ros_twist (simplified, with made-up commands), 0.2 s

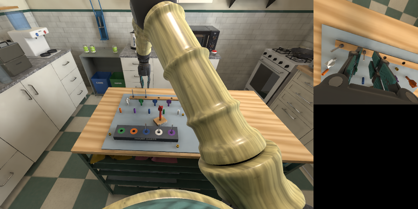R 905 -265 130, -1 0 -100, -42 -91 0, 30. Base. Head -23 41. Camera 128 -33 636, 70 -29 -66, -38 -92 0

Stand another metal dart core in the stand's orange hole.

twist: {linear: {x: -0.002, y: 0.005, z: -0.062}, angular: {x: 0.00, y: 0.00, z: 0.00}}
gripper: {position: 0.019}
cmd_vel: {linear: {x: 0.000, y: 0.000}, angular: {z: 0.00}}
head: {pan: 0.00, tilt: 0.00}
